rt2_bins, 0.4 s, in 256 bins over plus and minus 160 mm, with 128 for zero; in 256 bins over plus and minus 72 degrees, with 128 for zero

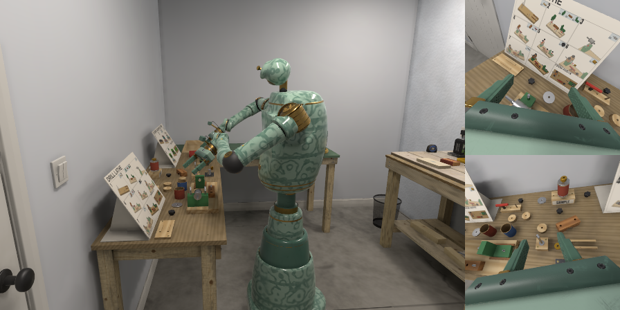R 441 -395 202, 75 16 -64, 21 -98 0, 58. L 496 70 203, 74 35 -57, 42 -91 0, 110. Base. Camera 387 1473 619, -7 -97 -24, -100 7 -1

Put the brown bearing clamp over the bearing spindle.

0 128 128 128 128 128 128 121 128 128 128 128 128 128 0 140 47 128
